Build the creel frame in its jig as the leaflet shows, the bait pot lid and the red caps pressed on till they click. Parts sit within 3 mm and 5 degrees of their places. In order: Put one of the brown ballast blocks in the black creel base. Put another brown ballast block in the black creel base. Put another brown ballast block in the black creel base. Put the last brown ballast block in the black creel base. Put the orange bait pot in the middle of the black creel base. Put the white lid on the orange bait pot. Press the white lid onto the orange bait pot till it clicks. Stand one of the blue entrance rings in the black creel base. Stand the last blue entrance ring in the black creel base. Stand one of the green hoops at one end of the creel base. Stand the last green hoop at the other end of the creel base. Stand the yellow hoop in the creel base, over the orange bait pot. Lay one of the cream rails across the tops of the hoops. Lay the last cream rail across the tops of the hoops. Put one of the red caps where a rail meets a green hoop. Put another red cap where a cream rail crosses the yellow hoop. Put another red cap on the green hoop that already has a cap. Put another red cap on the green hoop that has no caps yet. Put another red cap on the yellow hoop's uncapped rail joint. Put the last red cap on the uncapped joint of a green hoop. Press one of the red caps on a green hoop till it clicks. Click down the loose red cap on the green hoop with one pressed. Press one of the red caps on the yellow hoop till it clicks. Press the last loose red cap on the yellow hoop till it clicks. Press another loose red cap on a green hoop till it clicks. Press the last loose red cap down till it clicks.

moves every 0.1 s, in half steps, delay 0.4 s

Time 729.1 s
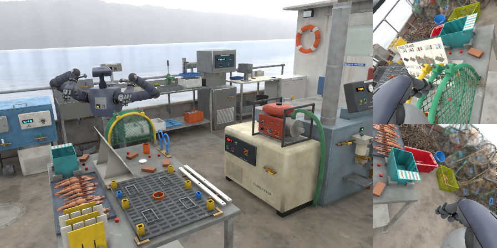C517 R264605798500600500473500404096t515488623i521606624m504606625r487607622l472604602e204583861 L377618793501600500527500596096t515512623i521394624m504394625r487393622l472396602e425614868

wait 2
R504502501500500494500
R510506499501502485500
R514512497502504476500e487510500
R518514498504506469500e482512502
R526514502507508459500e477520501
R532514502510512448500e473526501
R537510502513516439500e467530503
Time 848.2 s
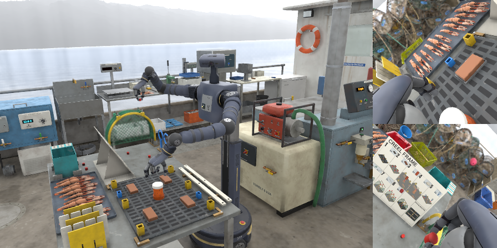C517 R410602749500600500419500441005t515533624i515561625m507545564r490541558l478541552e446596830 L454671578498600501597501522072t515497625i524410626m506410625r490460566l479461559e552617610

Lt517424455i502466478m498456482r491408533l483436537
Lt488441461i501482485m498469480r492409501l479423512
Lt480468479i500491491m499484487r499442478l487442488
Lt490491496i499500500m500495495l496477487
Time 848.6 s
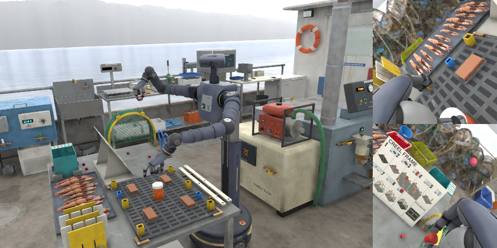C517 R410602749500600500419500441005t515533624i515561625m507545564r490541558l478541552e446596830 L453671578498600501597501522069t547478624i525393622m506397626r491461577l479462563e552617610

Lt497506505i493522518m499522515r502503502
Lt494520512i490555529m499570519r502544520l502516510
Lt484534511i493580522m501599486r505588502l511558510
Lt472542502i498569507m503579457r507587463l517576481
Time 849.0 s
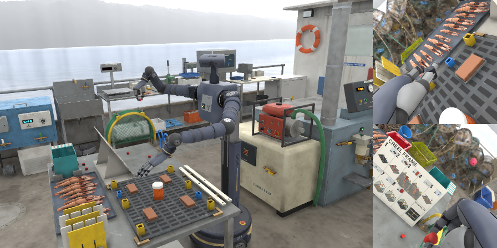C517 R410602749500600500419500441005t515533624i515561625m507545564r490541558l478541552e446596830 L453671578498600501597501522031t560399576i527358599m504349604r482360603l459384592e552617610

Lt471538494i500541497m502536457r506552447l514557462
Lt481523494i500514497r503514463l509520464
Lt490512497i500505498m500502493r500502487l504502485
Lt495502497m500500495l501500494
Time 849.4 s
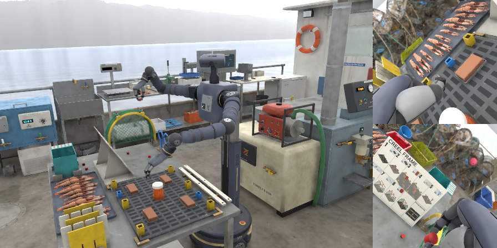C517 R410602749500600500419500442005t515533624i515561625m507545564r490541558l478541552e446597830 L453671578498600501597501522000t547423589i517425629m504439611r486429615l466423604e552617610

L502504499499500504500t497502498i500502500l500500496
L504514499501500510500t499501497i500502500l500500497
L506520498501500516500i500501500
L506524498503500520500t500500499
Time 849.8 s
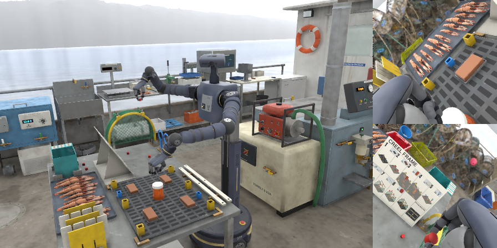C517 R410602749500600500419500442005t515533624i515561625m507545564r490541558l478541552e446596830 L454671578498600501597501522000t523455583i517451625m506457577r490460567l478461563e552617610

L508528497503500520500i500499500
L506532500501500516500
L504534501500500513500
L502534499
